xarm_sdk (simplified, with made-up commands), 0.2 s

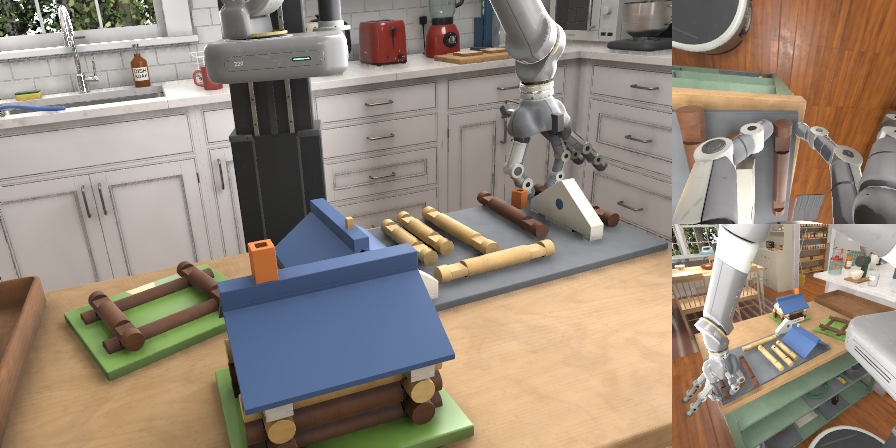R 260 547 39, -3 10 -99, -33 94 10, 27, tips 0 -27 176, 30 124 157, 0 23 178, -30 125 157. Base. Camera 1346 147 410, -93 -1 -36, 2 100 -7
arm.set_servo_cartesian([260.3, 547.4, 39.1, 174.1, 0.0, -160.5])
arm.set_gripper_position(151)
arm.move_thumb(0.0, -26.9, 176.2)
arm.move_index(30.3, 124.4, 157.3)
arm.move_middle(0.0, 23.4, 178.2)
arm.move_ring(-30.3, 124.8, 156.7)
base.move(0.0, 0.0, 0.0)

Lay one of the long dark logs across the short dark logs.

arm.set_servo_cartesian([260.4, 547.6, 37.8, 174.1, 0.0, -160.5])
arm.set_gripper_position(44)
arm.move_thumb(0.0, -20.9, 176.2)
arm.move_index(30.3, 124.5, 157.5)
arm.move_middle(0.0, 18.4, 178.2)
base.move(0.2, 0.0, 0.0)
